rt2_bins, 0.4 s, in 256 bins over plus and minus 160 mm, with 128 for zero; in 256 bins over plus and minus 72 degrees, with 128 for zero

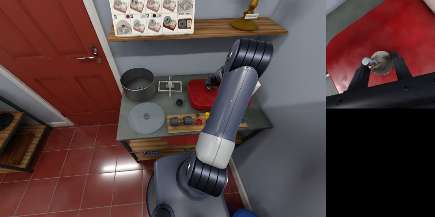R 620 -262 130, 51 -17 -84, -33 -95 -1, 42. Base. Camera 13 145 773, 57 -6 -82, -11 -99 0

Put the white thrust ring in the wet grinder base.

0 128 128 120 128 128 128 183 128 128 128
